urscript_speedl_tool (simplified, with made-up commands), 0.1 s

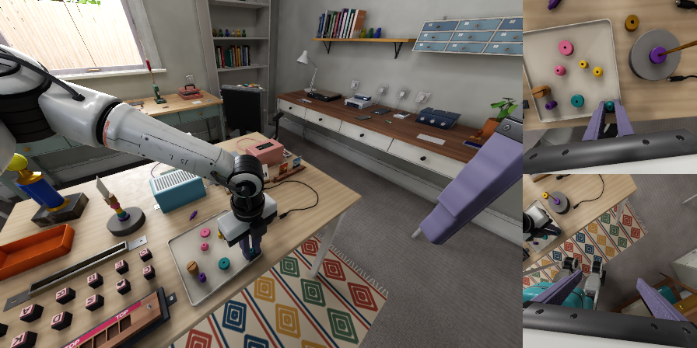R 259 163 105, 0 100 0, 99 0 -11, 128. L -28 453 243, 0 100 0, 78 0 62, 20. Base. Head 6 38. Camera 473, 0 62 79, 100 0 0

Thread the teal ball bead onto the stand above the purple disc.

right: speedl(in_tool([0.000, 0.000, 0.000, 0.00, 0.00, 0.00]), a=5)
right: rq_move(0)
left: speedl(in_tool([0.000, 0.000, -0.030, 0.00, 0.00, 0.00]), a=5)
left: rq_move(255)
set_base([0.000, 0.000, 0.00])
set_head([0.00, 0.00])
